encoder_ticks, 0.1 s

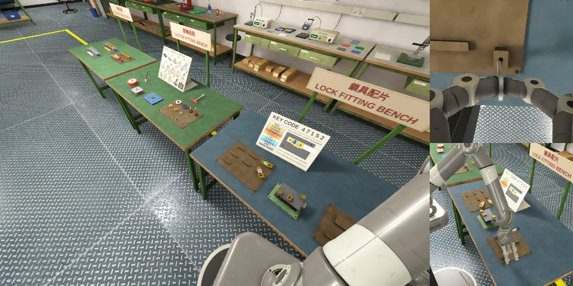R joints 18 45 -39 117 43 41 -2, 365 -367 95, 3 -1 -100, -24 -97 0, 0, tips 0 -13 157, 30 102 174, 0 9 160, -30 97 175. Torso joints 930. Base. Camera 6 196 903, 55 33 -77, 51 -86 0
2250,2559,1601,3385,2534,2517,2029,0,0,-13,157,30,102,174,0,9,160,-30,97,175,930,0,0,2048

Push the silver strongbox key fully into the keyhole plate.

2233,2542,1586,3393,2516,2527,2042,0,0,-1,149,30,108,170,0,-13,145,-30,95,176,930,0,0,2048
